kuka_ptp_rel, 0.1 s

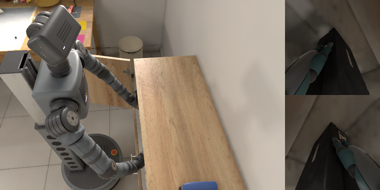R joints 30 26 -91 46 -121 -47 -85, 459 -55 636, 27 96 -5, 95 -27 -16, 29, tips 55 104 74, 27 143 97, 6 153 103, -18 145 97, -40 124 84. L joints 20 23 -65 45 29 42 106, 459 56 637, 27 -96 -4, -95 -27 16, 29, tips 56 -104 75, 26 -143 97, 6 -152 103, -17 -144 98, -40 -123 85. Torso joints 642. Camera 293 -569 1714, 7 60 -79, 99 -10 1

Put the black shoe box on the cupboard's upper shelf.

R: PTP_REL {A1 0.04, A2 -0.01, A3 -0.10, A4 -0.26, A5 -0.09, A6 -0.16, A7 0.25}
R: GRIP(14.8)
R: SET_index({index_x 0.4, index_y -0.3, index_z 2.9})
L: PTP_REL {A1 0.14, A2 0.01, A3 -0.09, A4 -0.28, A5 -0.07, A6 0.19, A7 0.24}
L: GRIP(14.0)
L: SET_ring({ring_x 0.3, ring_y 0.3, ring_z 0.9})
